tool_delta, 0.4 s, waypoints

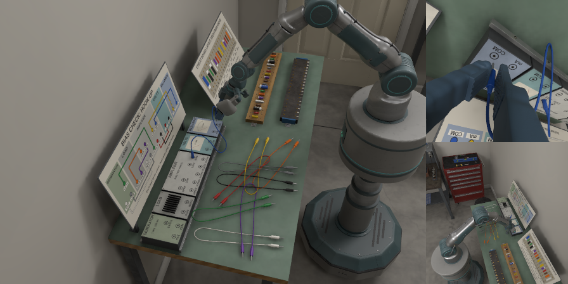R -35 1221 1286, -41 91 -8, 8 -5 -100, 10. Base. Camera 1328, -4 73 68, 100 5 0

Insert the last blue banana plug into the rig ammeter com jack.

R503500509500500500490
